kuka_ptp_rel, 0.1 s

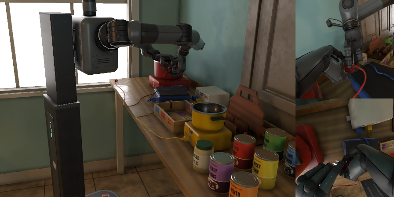R joints 84 32 -88 57 -62 72 -77, 585 68 181, -33 77 -55, 18 -52 -83, 19, tips 16 29 123, 25 65 125, 6 65 124, -13 42 56. L joints 47 67 -56 104 123 -24 -22, 596 87 183, -1 -61 -80, -72 56 -42, 14, tips 16 -25 123, 25 -67 125, 6 -45 64, -14 -42 57. Torso joints 710. Base. Camera -493 -1335 574, 52 80 -31, 84 -54 1

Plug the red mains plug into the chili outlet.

R: GRIP(4.5)
L: GRIP(26.5)
L: SET_index({index_x 0.1, index_y -1.6, index_z -0.3})
L: SET_middle({middle_x 0.0, middle_y -1.0, middle_z 2.0})
L: SET_ring({ring_x 0.0, ring_y 1.0, ring_z 2.0})
